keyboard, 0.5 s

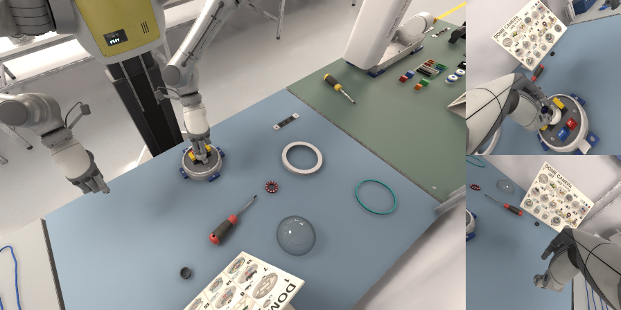R -387 561 322, 0 100 1, 59 0 -81, 22, tips 14 24 134, 16 77 135, 7 47 80, -11 43 71. L -138 611 477, 1 100 1, -30 0 95, 11, tips 16 -35 134, 26 -64 135, 7 -62 135, -11 -47 60. Base. Camera 705, -3 81 59, 100 4 0

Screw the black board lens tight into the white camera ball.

L> e11 x11 thumb -1 6 2 index 0 -2 1 middle 0 -2 0
